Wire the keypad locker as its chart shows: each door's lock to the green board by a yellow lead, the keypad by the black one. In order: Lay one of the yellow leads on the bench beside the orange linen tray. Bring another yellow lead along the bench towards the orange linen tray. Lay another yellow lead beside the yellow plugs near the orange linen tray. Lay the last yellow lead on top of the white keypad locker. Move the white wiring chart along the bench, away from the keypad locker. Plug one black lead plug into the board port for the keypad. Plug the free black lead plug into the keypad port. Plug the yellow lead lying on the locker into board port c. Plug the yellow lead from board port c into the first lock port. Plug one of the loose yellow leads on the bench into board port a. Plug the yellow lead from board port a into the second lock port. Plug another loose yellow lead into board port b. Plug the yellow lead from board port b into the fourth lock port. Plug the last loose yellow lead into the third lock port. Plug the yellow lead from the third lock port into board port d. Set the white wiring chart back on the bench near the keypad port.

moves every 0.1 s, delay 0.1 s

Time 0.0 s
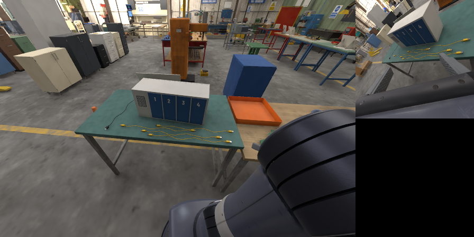C542 R581594320448535578584536540110e541529263 E496542

hold
B503500498
B512500493
B524499486
B536498480
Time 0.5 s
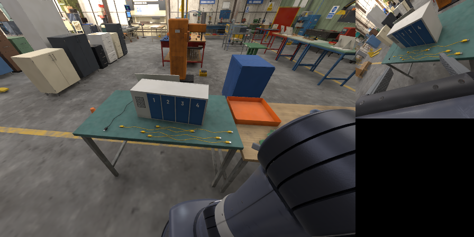C542 R581594320448535578584536540110e541529263 E496542

B546497474
B554497469
B559496465
B563496463
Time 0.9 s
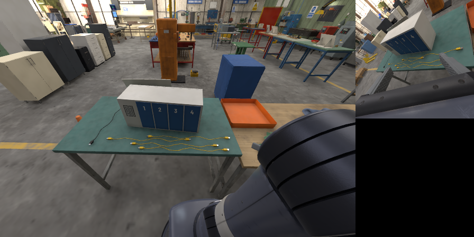C542 R581594320448535578584536540110e541529260 E496542

B564496463
B564496463
B559496466
B553496469
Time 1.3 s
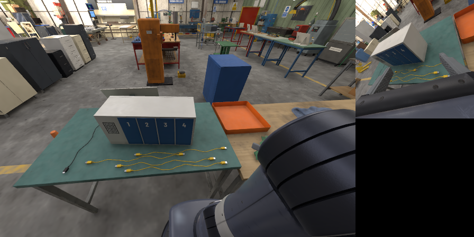C542 R581594320448535578584536540110e541529260 E496542

B545497474
B536498479
B524499486
B511500493
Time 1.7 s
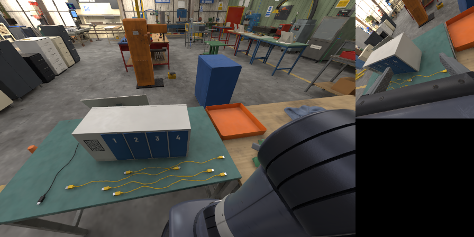C542 R581594320448535578584536540110e541529261 E496542

hold
hold
hold
hold
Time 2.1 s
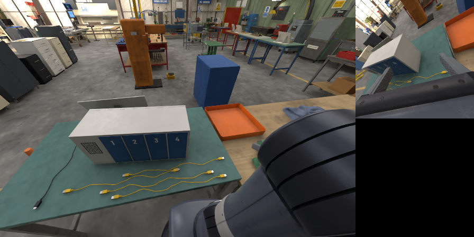C542 R581594320448535578584536540110e541529263 E496542

R495502501501499500500
R489504501502497500494
R480507502503493500500
R471510503504490500489
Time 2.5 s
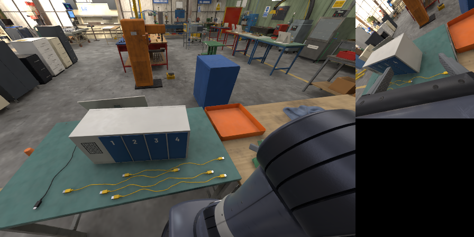C542 R578595320446533577583535543104e540529263 E496542

R461514504506488500500
R452516504508486499493
R449517503509485499500
R447518503509484500492
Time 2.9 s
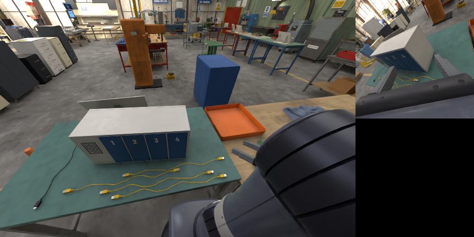C542 R560601321432526569573529561089e540529263 E496542

R447519503508483500500
R447518503509483500492
R447518503509484500500
R447519502509484500493
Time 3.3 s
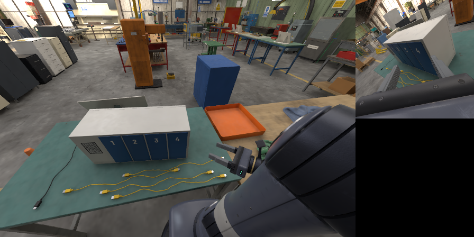C542 R536609322417518553555520581073e544529265 E496542

R448518502509484500500
R449518502508484499493
R449518501507484498500
R449517501507485497496
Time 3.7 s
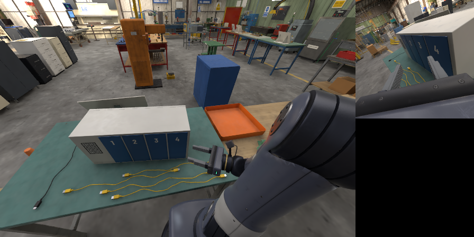C542 R513617322406513533534509594059e551531276 E496542

R448515501505487494500
R447512501502488491500
R448506501500491488500
R449502501499494487500
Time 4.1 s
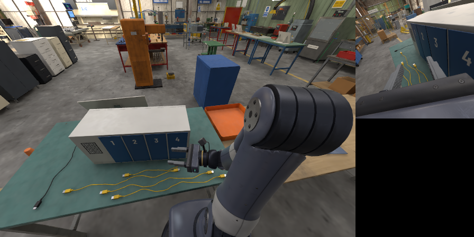C542 R490623321403521515515501599055e545532285 E496542

R450502502499497488500
R453506504499500490500
R456514505499501492500
R457524504499502493500
